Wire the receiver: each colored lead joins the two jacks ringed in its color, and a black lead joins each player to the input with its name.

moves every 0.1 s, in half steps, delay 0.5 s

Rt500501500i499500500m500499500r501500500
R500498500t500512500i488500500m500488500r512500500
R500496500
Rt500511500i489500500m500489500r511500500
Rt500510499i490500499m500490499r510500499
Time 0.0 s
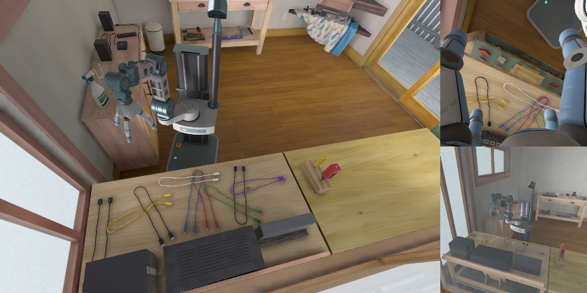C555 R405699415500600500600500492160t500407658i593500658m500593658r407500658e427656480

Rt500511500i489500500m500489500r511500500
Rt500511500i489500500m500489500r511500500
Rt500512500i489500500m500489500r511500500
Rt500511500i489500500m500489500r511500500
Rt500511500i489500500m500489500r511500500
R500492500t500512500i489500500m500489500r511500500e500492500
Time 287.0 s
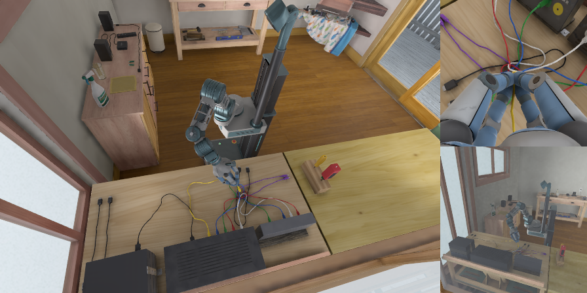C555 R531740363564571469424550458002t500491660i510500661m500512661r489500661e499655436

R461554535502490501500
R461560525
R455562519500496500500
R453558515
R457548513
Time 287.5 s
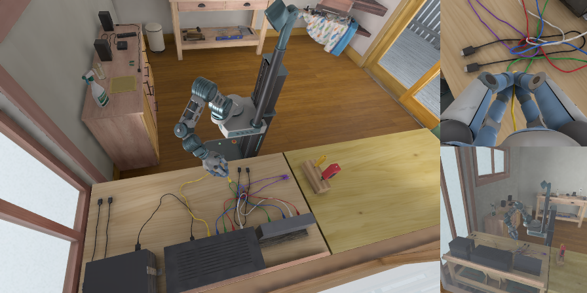C555 R520746376567570477430550449002t500491660i510500661m500512661r489500661e491657439

R468536509t500513493i481500490r519500490
R484520505t500505495i490500493m500488493r511500493
Rt500492497i506500496m500504496r495500496
Rt500483498i520500499m500516497r480500499
Rt500484499i520500499m500517497r481500498
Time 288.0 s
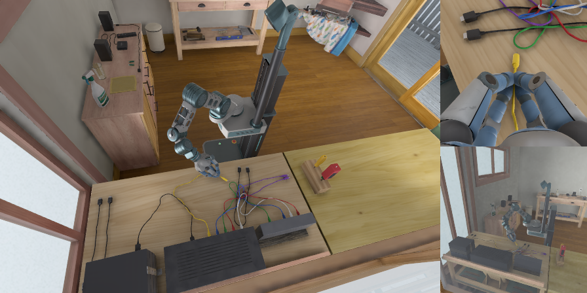C555 R509761382568570480432550446002t500491660i510500661m500512661r489500661e480665436

Rt500488500i514500499r486500499
hold
Ri500500499r494500500
Rt500499500m500504501
Rm500504501r494500501
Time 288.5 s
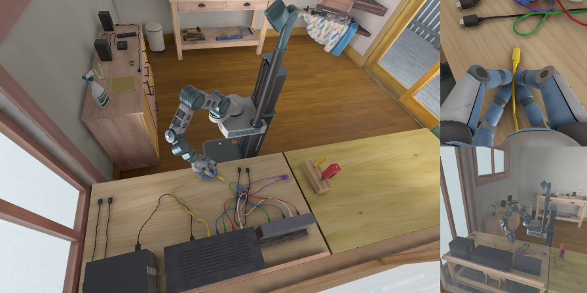C555 R506765383568570480432550446026t500477658i523500659m500522658r478500658e476668436

R499500502m500505502
R499490502r495500502
R499478502m500505502r495500502
R500460500m500502501r499500502
R504452498500502500500m500498500r502500500
R522460491500508497500r503500500
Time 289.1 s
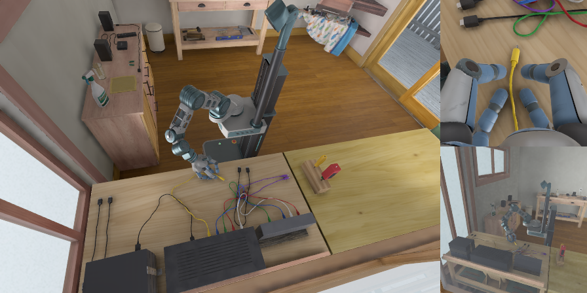C555 R506765383568571480432550446035t500472658i528500658m500527656r473500656e476668436

R544474486499514494500
R556490482498518493500
R553500483498518493500r501500500
R533504490498512496500
R511502496
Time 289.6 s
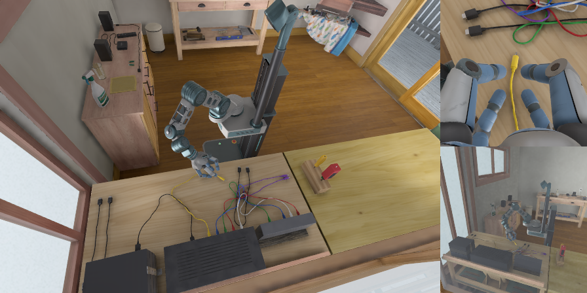C555 R506756383567571479431550447039t500472658i528500658m500530658r470500658e478664439

hold
hold
R503504500502500507500
R506508499506500515500
R510514497511500521500
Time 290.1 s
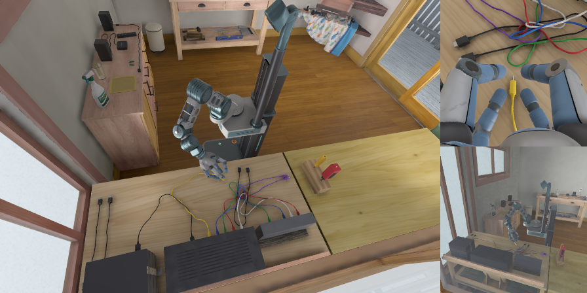C555 R517755379567567469427552456037t500472658i528500658m500528658r472500658e485660439

R508518496513502525500
R510522497512502527500
R510526497512502527500
R504528498508502519500
R501526498
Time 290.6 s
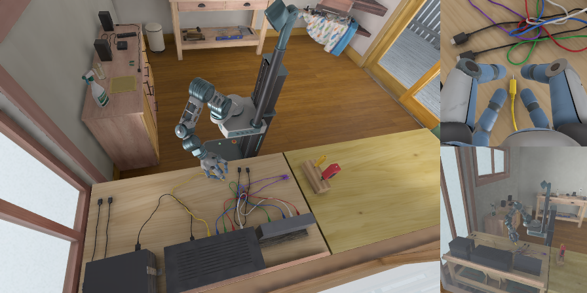C555 R518756378563572471424549457037t500472658i528500658m500528658r472500658e487658439

R499518502
hold
hold
hold
hold
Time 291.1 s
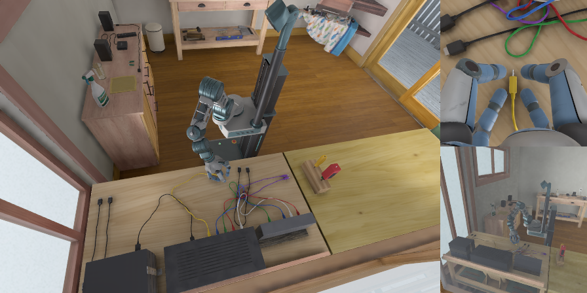C555 R519764378547586478415537462037t500472658i528500658m500528658r472500658e498655437

R500502500
R503506500t500507500i493500500m500493500r507500500
R503508500t500502499i497500499m500497499r503500499
R503508500t500505498i492500497m500493497r507500497
R500506500t500505498i492500497m500493497r507500497
R500506500
Rr504500499
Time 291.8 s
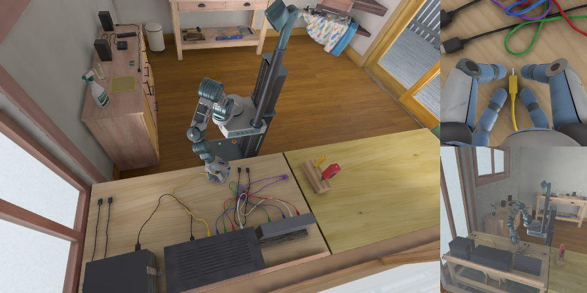C555 R519765378547586478415537462036t500472658i528500658m500528658r472500658e498656436

hold
hold
R502504501
hold
R500492503
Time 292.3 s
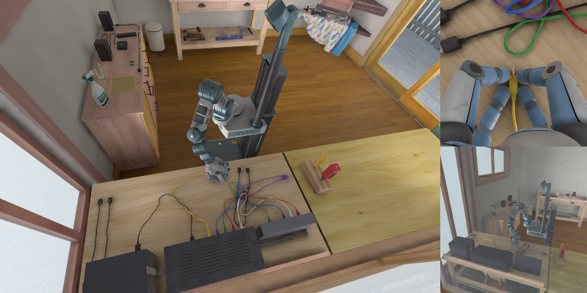C555 R519766378547586478415537463021t500480656i518500655m500520655r480500655e498656435

R500478507
R499462512
R496452515
R496454515e519478532
R496462512e516484525
R501476506e509490514
R499490502
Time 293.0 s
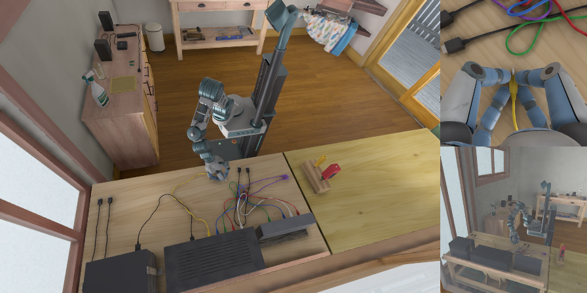C555 R519763379547586478415537462020t500481656i516500655m500520656r480500656e499655437

hold
hold
hold
hold
hold
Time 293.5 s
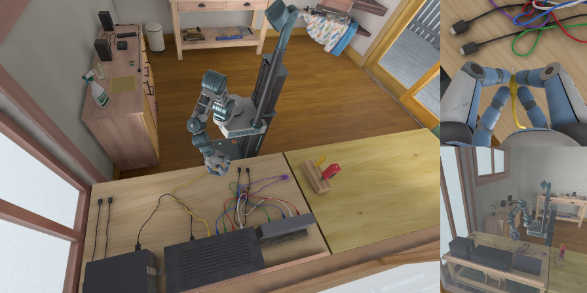C555 R518754382547586478415537462020t500481656i516500655m500520656r480500656e502650444

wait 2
R513482483498508499500
R531462463498516496500
R547448445496524495500
R554444433495530494500
R560452425493534492500
R565464421492536491500
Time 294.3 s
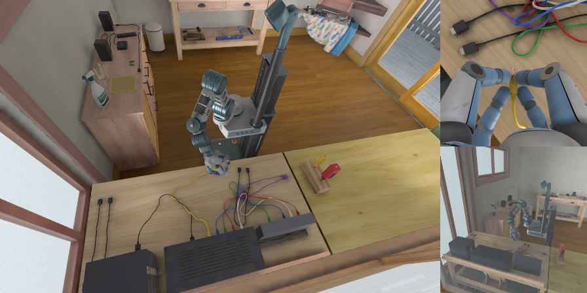C555 R519753380547585477414537464020t500481656i516500655m500520656r480500656e503650444

R566478417492538491500
R566490417490538493500
R569498417490538493500
R569504417489538494500
R567514418491538496500
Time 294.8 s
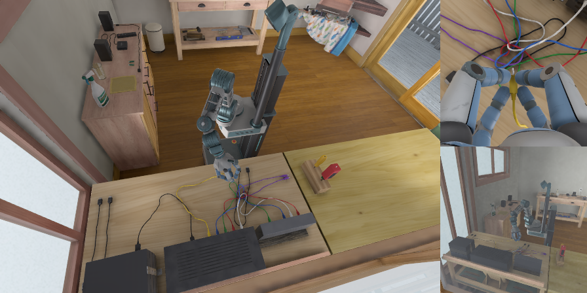C555 R532741365544582463410541483020t500481656i516500655m500520656r480500656e512648445

R567522418490538497500
R566536420491536498500
R564548426491534498500
R552548439493530500500
R537538455494522501500
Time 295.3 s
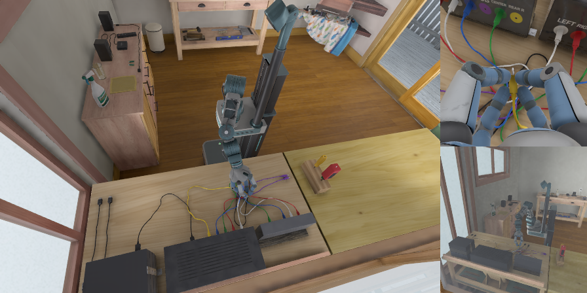C555 R549740342534576444412547510020t500481656i516500655m500520656r480500656e526649438

R518520476494512501500
R506508492
hold
hold
hold
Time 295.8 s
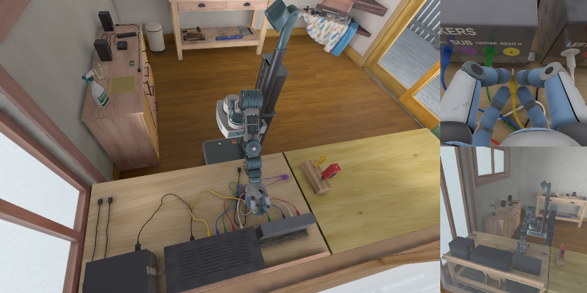C555 R565750322516571432420550533020t500481656i516500655m500520656r480500656e546658423

hold
hold
hold
hold
hold
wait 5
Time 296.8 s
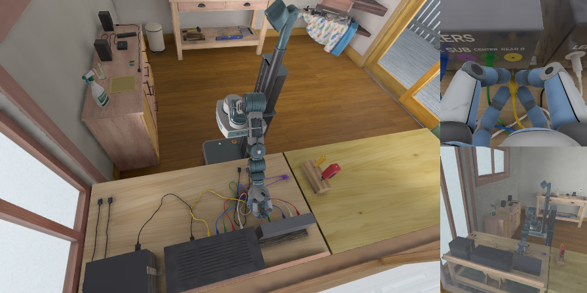C555 R565751321515570430421550534020t500481656i516500655m500520656r480500656e548659422

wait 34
R500500500
R500500493500502500500
R502502484
R505502481498502499500
R505502484497502500500
R503498490
hold
hold
hold
hold
hold
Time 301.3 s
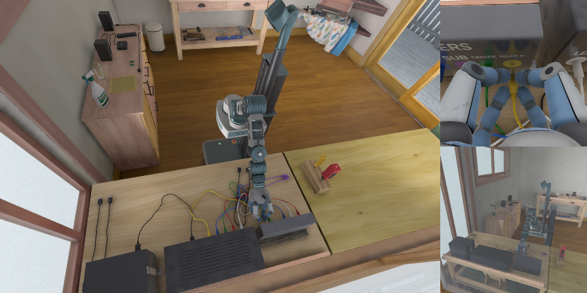C555 R566751318514570430421551535020t500481656i516500655m500520656r480500656e549661420

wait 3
R501498498
R502498497
R502498494
R502498494
R501498496
R501500496
hold
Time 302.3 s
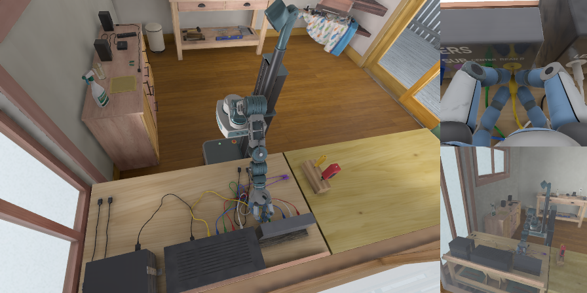C555 R566751317514569429421551535020t500481656i516500655m500520656r480500656e549661419

hold
hold
hold
hold
hold
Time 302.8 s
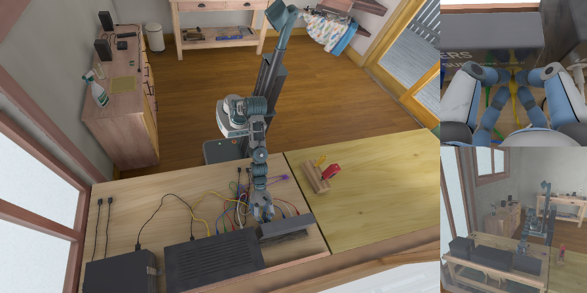C555 R567751316514569429421551535020t500481656i516500655m500520656r480500656e549662419

hold
R501500498t500502499i497500499m500494498r507500498
R501500496t500509496i487500493m500483492r517500492
R502498491t500517490i476500484m500472483r528500483
R503500490t500517490i476500483m500470480r530500480
R503500490t500510494i485500490m500473483r527500483
R504498488498500499500t500503499i495500497m500482490r519500490
R504498488t500497501i504500502m500490495r510500495
R504500488t500491504i512500506m500499500r501500500
R503500490t500490504i513500506m500501501r499500501
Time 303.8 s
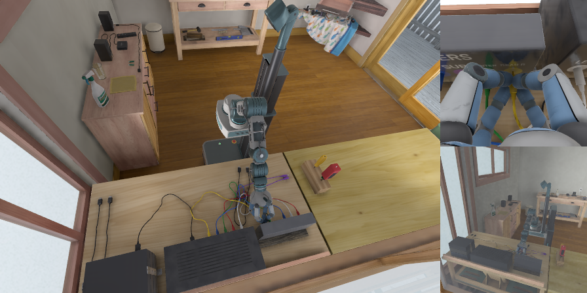C555 R567751315514570429421551535011t500488652i507500650m500518655r482500655e549663418

R503500490t500495502i506500502m500495498r505500498
R504500488t500504497i487500492m500481489r519500489
Rt500513492i475500483m500469480r531500480
R503500490m500469480r531500480
Ri483500488m500471481r529500481
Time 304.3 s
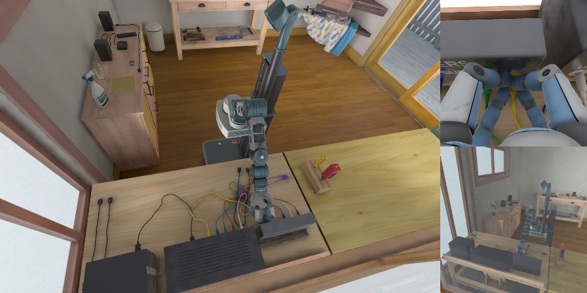C555 R567751313514570430421551535014t500486653i512500652m500519656r481500656e550664417

hold
Ri484500489
hold
hold
R502498494t500509495i486500490m500472482r528500482
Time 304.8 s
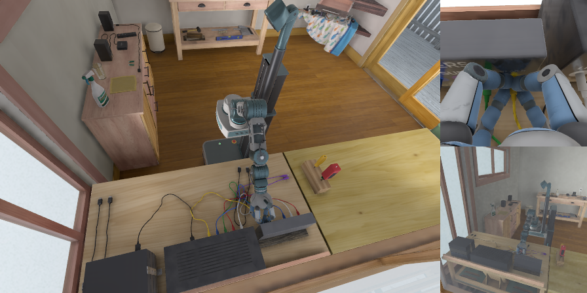C555 R567752313514570430421551535009t500489651i506500649m500517654r482500654e550664416

R500498497t500503499i493500496m500480489r520500489
R500500500t500491504i509500504m500496498r504500498
R498498503t500484506i520500507m500507502r493500502
R493492525500496500500t500484506i520500507m500509503r491500503
R489482547500492500500t500485506m500509503r491500503
R488470556496494499500t500491503r494500502
R487464553494498498500t500499500i502500501m500502500r498500500
R488462549491500498500r501500500
R489464544491500498500t500503500m500499500
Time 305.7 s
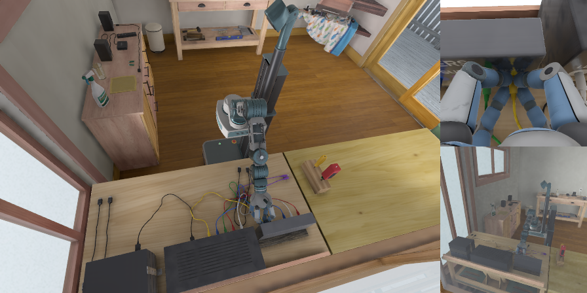C555 R567751313514569429421551534019t500483653i517500654m500520656r479500656e549664417

R494478528t500502500r501500500
Rt500502500i499500500
hold
hold
hold
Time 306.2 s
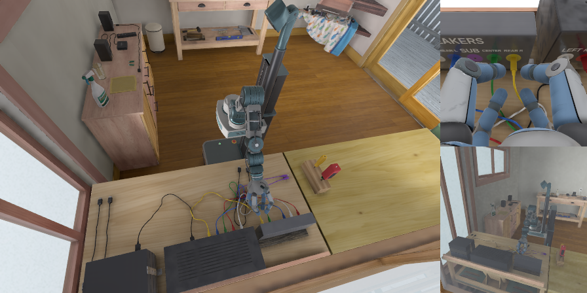C555 R564743327517565426421554529037t500471658i527500657m500527657r473500658e546654428

hold
R493498525t500495500i506500500m500505500r494500500
R486498555t500493500i508500500m500507500r492500500
R479498580i507500500r493500500
R478500589
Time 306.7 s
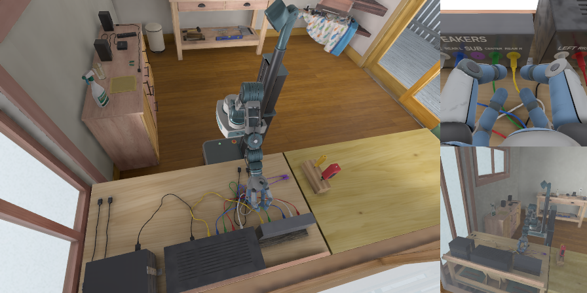C555 R564741329517564425421554528034t500473658i527500657m500527658r473500658e545652431

R482502579
R485500562
R492500534
R496502512
hold
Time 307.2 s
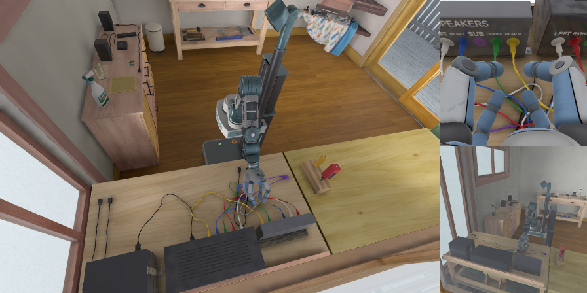C555 R560741343517564425421554528047t500467658i534500657m500533658r466500658e542647442

hold
hold
R500500503502498501500
R502508507504492508500
R503522515511480518500
